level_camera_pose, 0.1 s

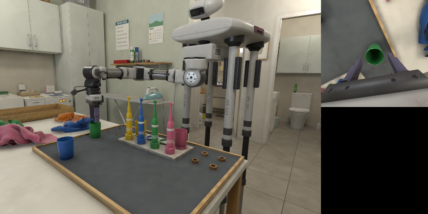R -325 222 904, 1 100 -1, -57 1 82, 74. Base. Camera 333, 0 17 98, 100 -2 0
R419556476501600499443501582074 B500500500

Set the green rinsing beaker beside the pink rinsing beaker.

hold
